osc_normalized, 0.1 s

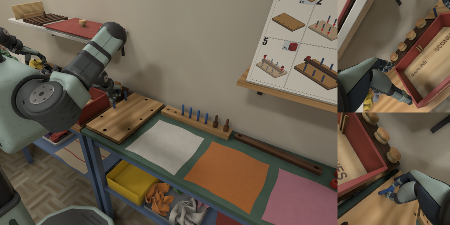R 499 55 73, 0 -1 -100, 97 25 0, 1, tips 13 28 104, 13 47 106, 6 38 53, -8 36 47. L 361 423 208, 0 0 -100, -100 0 0, 81, tips 13 10 103, 18 -89 104, 3 -89 105, -11 -90 102. Base. Camera -165 -699 694, 69 44 -58, 55 -84 2

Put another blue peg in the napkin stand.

[-0.001, 0.001, -0.008, 0.000, 0.000, 0.000, 1.00, 0.000, 0.000, 0.000, 0.000, 0.000, 0.000, 0.000, 0.000, 0.000, 0.000, 0.000, 0.000, 0.000, 0.000, 0.000, 0.000, 0.000, 0.000, -1.00, 0.000, 0.000, 0.000, 0.000, 0.000, 0.000, 0.000, 0.000, 0.000, 0.000, 0.000, 0.000, 0.000, 0.000, 0.000]
